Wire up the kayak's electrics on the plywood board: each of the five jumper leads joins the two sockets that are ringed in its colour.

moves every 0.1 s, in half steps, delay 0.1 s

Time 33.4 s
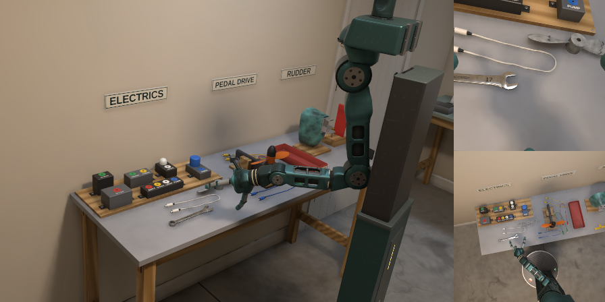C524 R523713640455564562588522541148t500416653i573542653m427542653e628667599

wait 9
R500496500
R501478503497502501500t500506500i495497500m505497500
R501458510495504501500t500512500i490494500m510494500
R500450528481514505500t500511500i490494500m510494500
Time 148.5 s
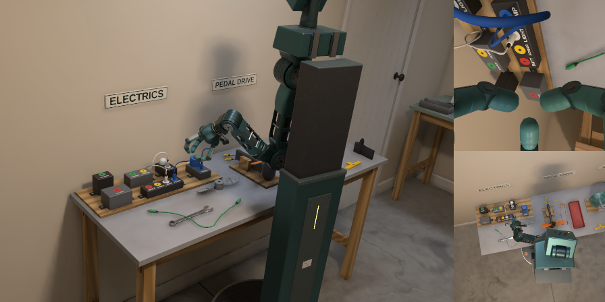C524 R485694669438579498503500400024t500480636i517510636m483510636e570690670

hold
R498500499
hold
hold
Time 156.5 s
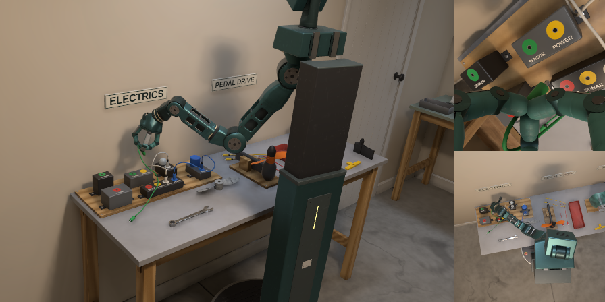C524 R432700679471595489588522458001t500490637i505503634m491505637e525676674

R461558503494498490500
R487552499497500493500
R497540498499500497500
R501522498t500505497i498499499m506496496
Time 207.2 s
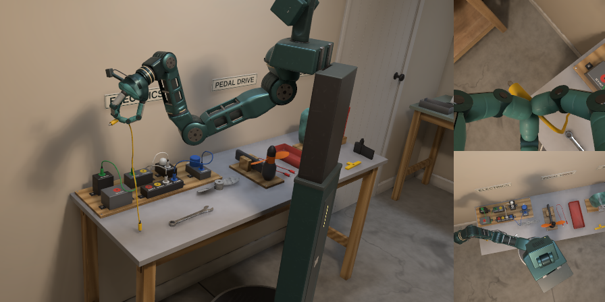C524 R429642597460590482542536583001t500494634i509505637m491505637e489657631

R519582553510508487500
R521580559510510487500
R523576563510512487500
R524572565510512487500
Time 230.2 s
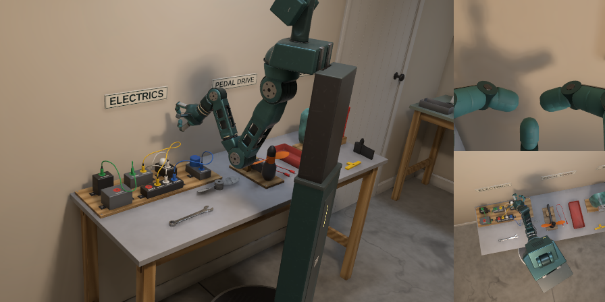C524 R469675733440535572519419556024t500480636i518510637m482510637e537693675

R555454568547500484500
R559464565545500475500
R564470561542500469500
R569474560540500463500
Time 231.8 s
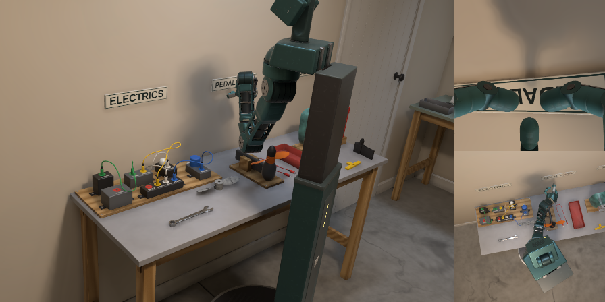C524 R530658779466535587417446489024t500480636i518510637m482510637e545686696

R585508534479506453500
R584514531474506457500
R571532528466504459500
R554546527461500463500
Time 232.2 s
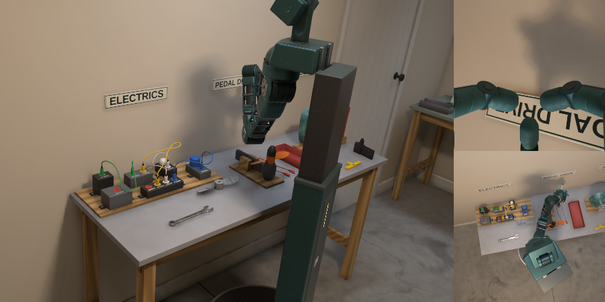C524 R551661787488560579402481499024t500480636i518510637m482510637e548678707

R520548526465494472500
R493540524472492481500
R486524515483494490500
hold
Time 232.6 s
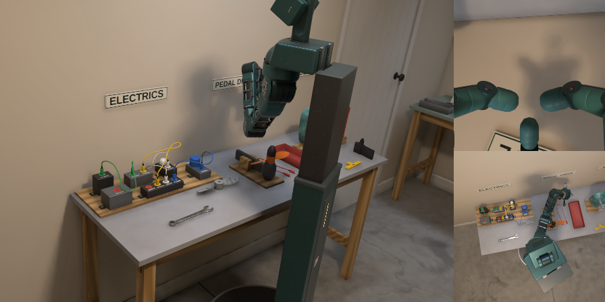C524 R555671792498578562400500497024t500480636i518510637m482510637e547674712

hold
hold
B499500501
B492500510
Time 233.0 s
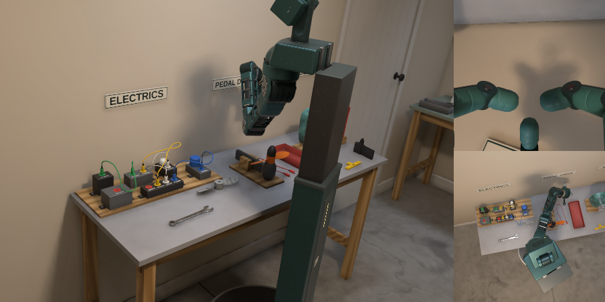C524 R555671792498579561400500496024t500480636i518510637m482510637e547674712

B479499527
R502498497 B464499546
B454498557
R510494492 B450497562
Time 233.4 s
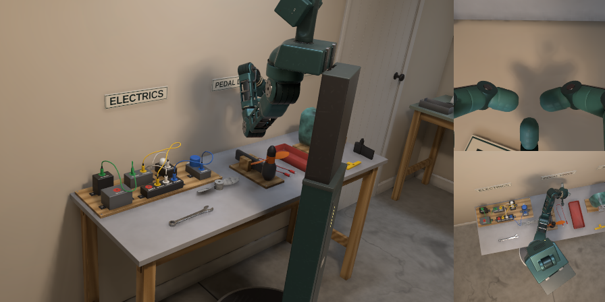C524 R550672787494579561401501489024t500480636i518510637m482510637e550674706

R504498498 B451497561
B458498551
B470499536
B485500518
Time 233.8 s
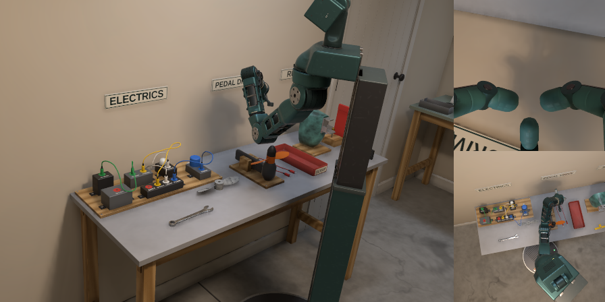C524 R546671771483579559404500472024t500480636i518510637m482510637e558674692

R496502502 B491500497
B483500477
R501500503 B468501459
R516496500 B457502445
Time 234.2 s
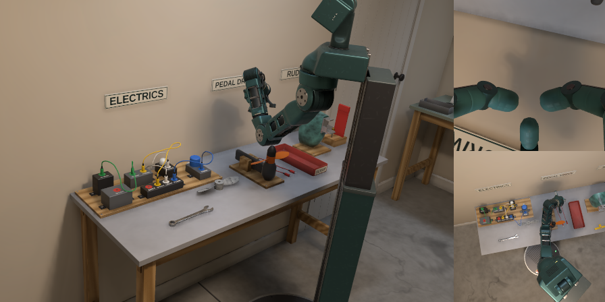C524 R549672769483579559404501471024t500480636i518510637m482510637e564674690

B452502440
B454502444
B463501455
B477501472
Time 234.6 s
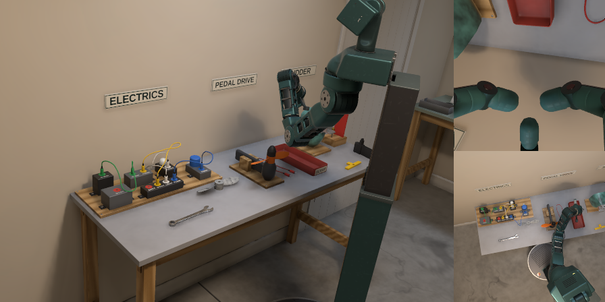C524 R595671772492579561401499487024t500480636i518510637m482510637e593674691

R485504502
R486504504
hold
hold
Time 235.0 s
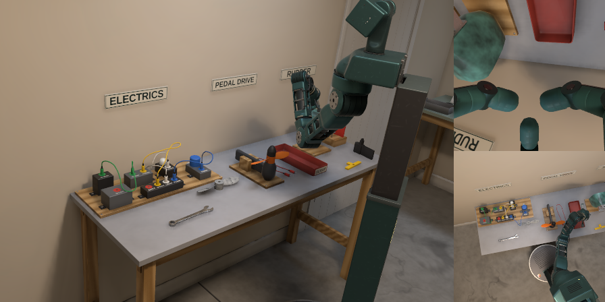C524 R606671771495579561400500492024t500480636i518510637m482510637e602674691

hold
hold
hold
hold
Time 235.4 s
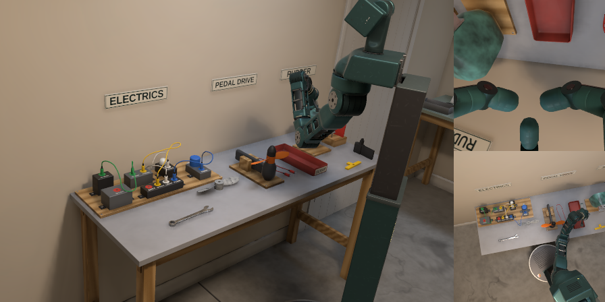C524 R606671771495579561400500492024t500480636i518510637m482510637e602674690

R491506495495494497500
R487516487489488491500
R482542483477478484500
R481566482467468478500
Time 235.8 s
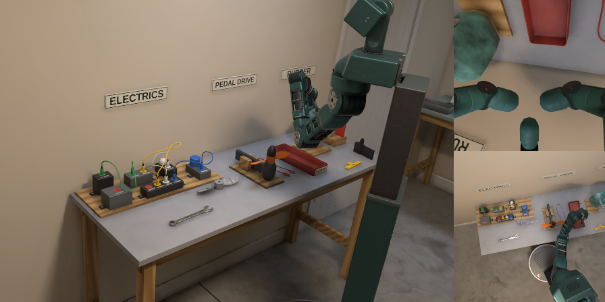C524 R604673770495581558401503488024t500480636i518510637m482510637e601674690

R480574483460464474500
R480570486458462473500
R482564487457462475500
R487562487456460476500
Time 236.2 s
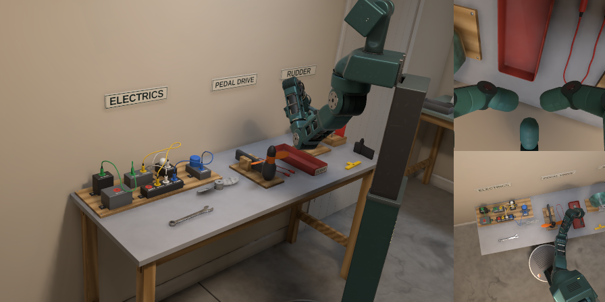C524 R600688765500595532409513461024t500480636i518510637m482510637e599675689

R487560487455460478500
R486558489455460478500
R486556489457458479500
R487560490457456482500
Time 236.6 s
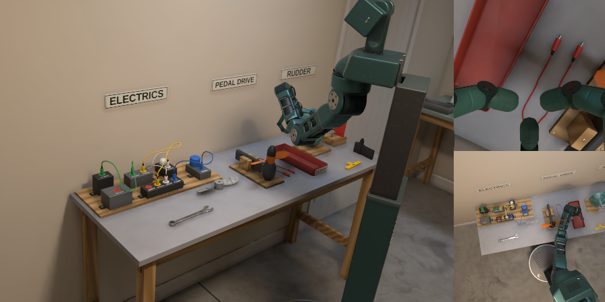C524 R597702762512599500427509432024t500480636i518510637m482510637e597671692

R488562488459454483500
R489564487461452484500
R491570483463452488500
R495572481468452491500
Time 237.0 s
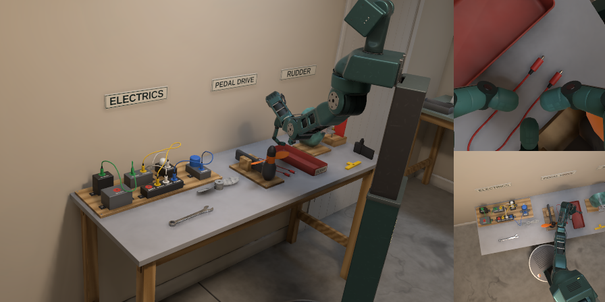C524 R595717758533591475459490409024t500480636i518510637m482510637e592666695

R501568479474460494500
R508558482481472496500
R513544487489482498500
R513532489
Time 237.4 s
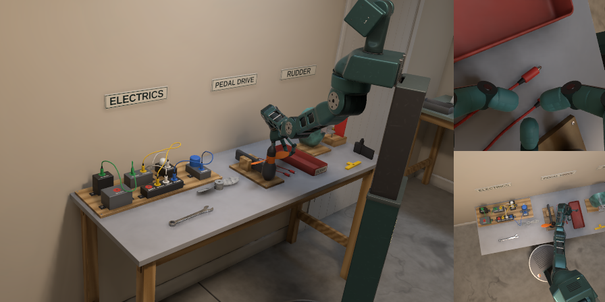C524 R596729754544584469482475405024t500480636i518510637m482510637e592666694

R506516494499498502500
hold
R500500500500500500500
hold
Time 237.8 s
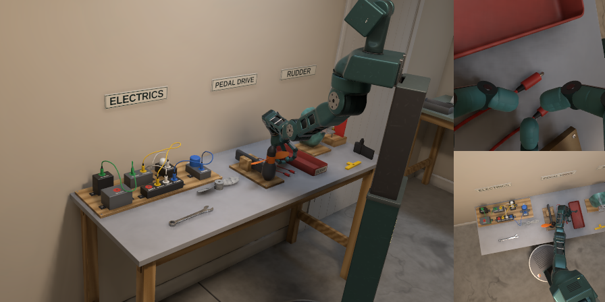C524 R598733753545584469486473405024t500480636i518510637m482510637e593668693

R504504498
R516520489
R528536477501502498500
R526538480
R515530490
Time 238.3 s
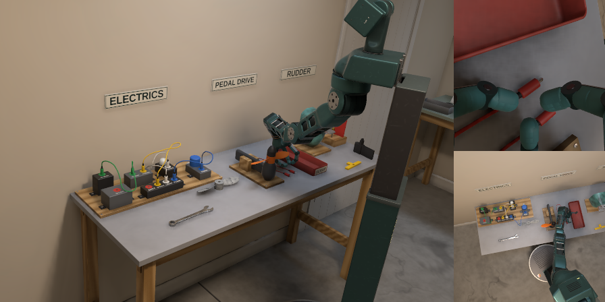C524 R601737750545584469485473405024t500480636i518510637m482510637e595672691

R505520496
R500514500
hold
R500502500t500503500i497499500m503499500
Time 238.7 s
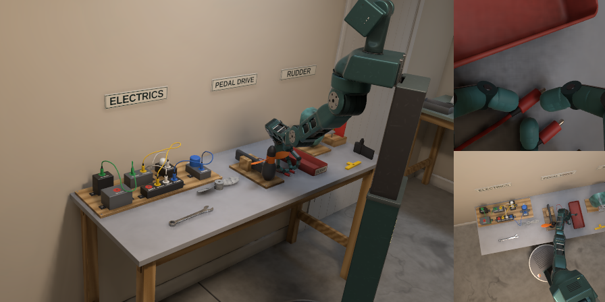C524 R603742749545584469485473405024t500480636i518510637m482510637e595673690

R501506498t500505500i496497500m504497500
R500510500t500505500
R500508500t500504500i495497500m504497500
Rt500504500i495497500m504498500
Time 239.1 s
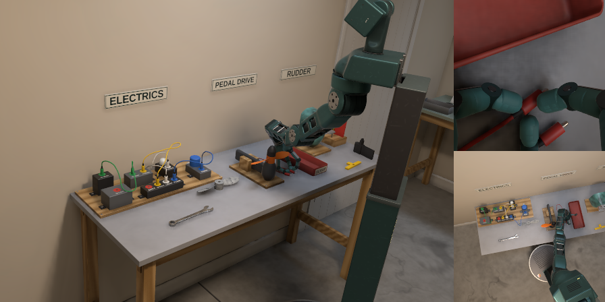C524 R602743749545584469485473405015t500485636i514508637m486508636e595672691

Rt500504500i495497500m504498500
Rt500502499i497498498m503498498
Rt500504497i495497497m506497496
Ri495497497
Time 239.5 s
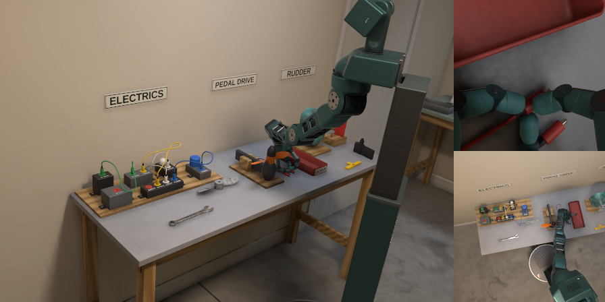C524 R602743749545584469485473405010t500486637i511506636m487507637e595672691

hold
R501502498m505497497
R501490498
R501474498
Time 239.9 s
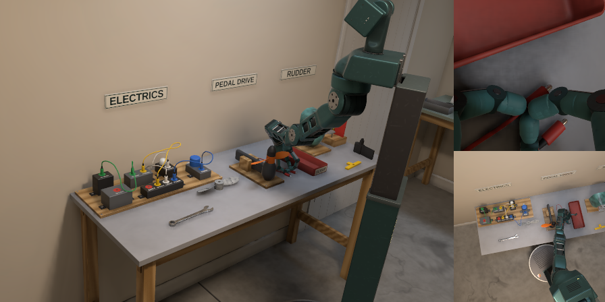C524 R602743749545584469485473405005t500487636i507504633m490506636e595673690

R501470498t500504498i498499500m505497497
R500472500t500504498
R500476500i497498499m506496496
R500478500t500505497i496498498m507496495
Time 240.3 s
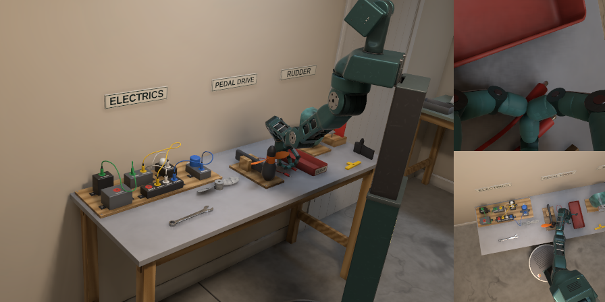C524 R603738749545584469485473405002t500489636i506503633m491505636e596674689

R500488500t500506496m508495494
Ri495497497m509495494
hold
Rt500508495i494496495m510494492
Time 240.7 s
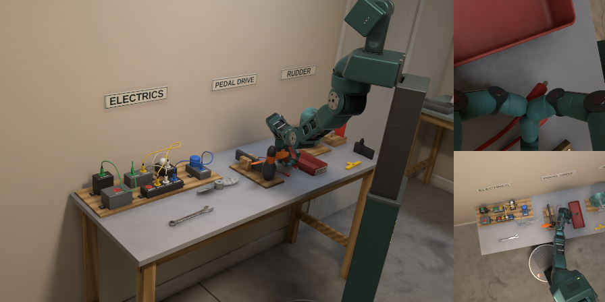C524 R603735749545584469485473405002t500489636i505503633m491505636e596674688

R497496501
R493478508t500507495i495497496m510494493
R485454517t500506496i496498497m508495494
R480426525504504500500t500505497i497498498m507496495
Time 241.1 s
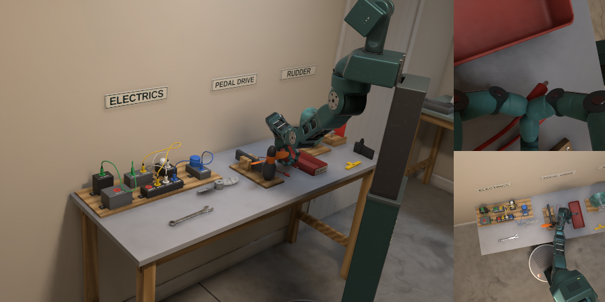C524 R602733750545584469485473405001t500489636i505503634m491505636e596674689

R478402533509510501500
R482392534512512500500i498499499m506496496
R486388531513512501500t500504497
R486390527515512502500
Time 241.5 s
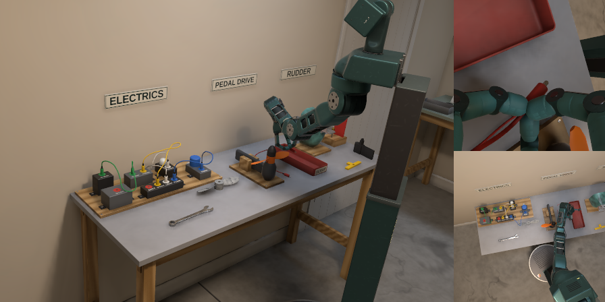C524 R598714756543586472479479404001t500489636i505503634m491505637e593667694

R482388527519512504500i498499499m506497496
R480390523522512506500
R481390521523510509500
R483390518526508511500
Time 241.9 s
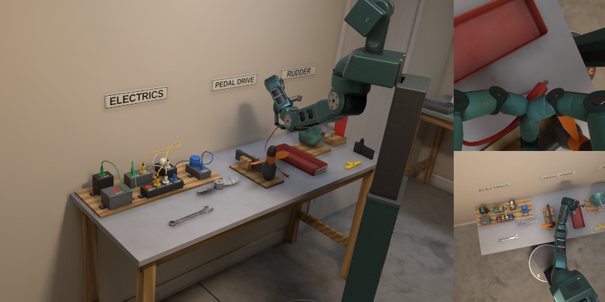C524 R593687763537591482470493405001t500489636i505503634m491505637e589657700

R485388517530508513500t500505497i497498498m507496495
R490390513531506514500
R492390509534506513500
R494390506536506514500
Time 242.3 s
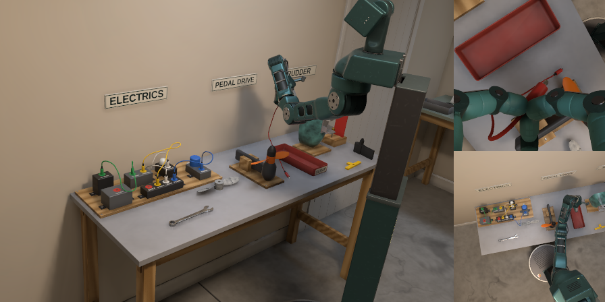C524 R590666767528596499466509406001t500489637i505503634m491505637e588653702

R496390502537504515500
R497390501537502515500
R499392497537502515500
R500392496537500515500
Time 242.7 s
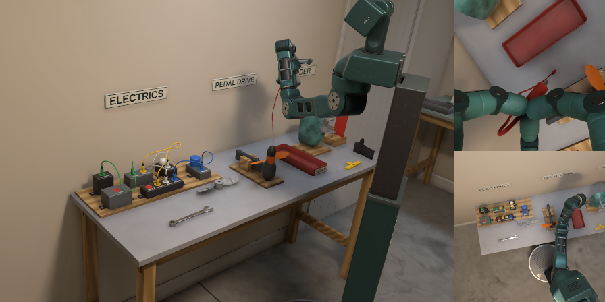C524 R589643768518595525461530413001t500489637i505503634m491505637e586648704

R495394492537498515500
R482398487536494514500
R467402478536490514500
R446418466531486514500
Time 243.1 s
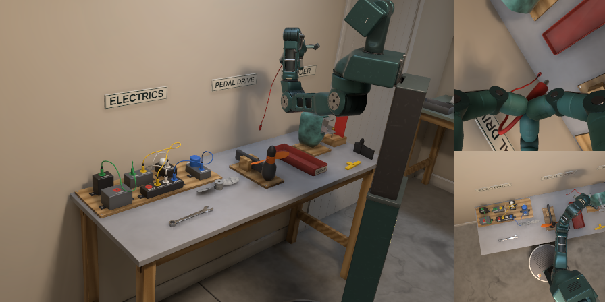C524 R587619767506586551458548423001t500489637i505503634m491505637e584641706

R426440456525482513500
R411464450519478511500
R404482446513476510500i497499499m506496496
R403494445509474508500t500504497i498499499m505497496
